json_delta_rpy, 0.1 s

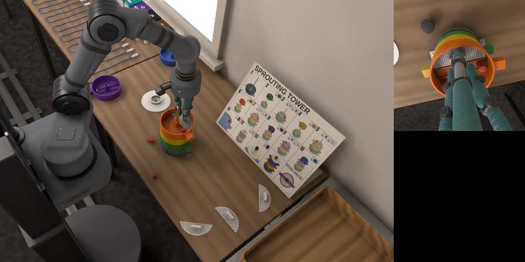R 468 -24 160, 2 0 -100, 50 -87 1, 21. Base. Camera -21 -618 1092, 41 44 -80, 79 -61 8

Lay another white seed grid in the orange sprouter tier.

{"arm": {"position": {"x": 0.2, "y": -1.1, "z": 11.5}}}
